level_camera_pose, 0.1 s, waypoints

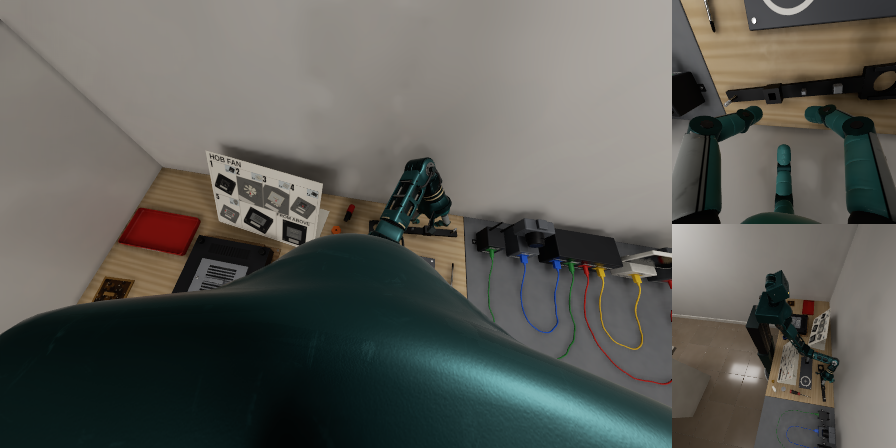R 328 722 350, 20 98 6, -71 11 70, 58, tips 0 -38 153, 32 18 153, -32 19 153. Base. Camera 1691, 0 91 41, 100 0 0
R582680337520598506429511570058t500500500i500500500m500500500 B500500500

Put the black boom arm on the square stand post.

R577698336501600500418501558058i499500500m501500500
